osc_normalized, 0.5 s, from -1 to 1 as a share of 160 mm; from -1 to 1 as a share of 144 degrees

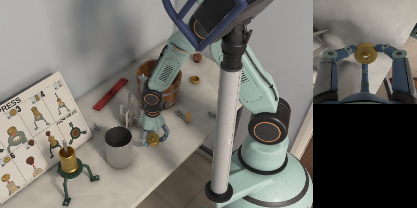R 262 269 55, 0 0 -100, -100 2 0, 53, tips 0 -33 146, 31 18 146, -30 17 146. Base. Camera -568 685 1205, 62 -32 -72, -44 -90 2

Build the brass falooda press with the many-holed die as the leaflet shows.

[-0.052, 0.253, 0.679, -0.002, 0.000, 0.107, 0.46, 0.000, 0.000, 0.000, 0.000, 0.000, 0.000, 0.000, 0.000, 0.000, 0.000, 0.000, 0.000]
